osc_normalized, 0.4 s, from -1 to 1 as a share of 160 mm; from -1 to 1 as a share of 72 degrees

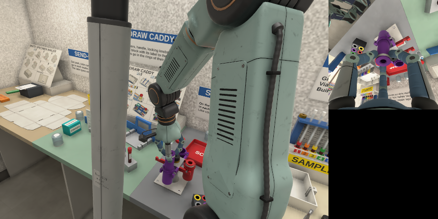R 268 228 1032, 14 -12 -98, 91 41 8, 29, tips 0 -22 146, 20 11 146, -20 11 146. Base. Camera -225 36 1474, 81 38 -44, 46 -88 8

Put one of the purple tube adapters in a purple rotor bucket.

[-0.005, 0.001, -0.040, 0.000, 0.000, 0.000, 0.80, 0.000, 0.000, 0.000, 0.000, 0.000, 0.000, 0.000, 0.000, 0.000, 0.000, 0.000, 0.000]
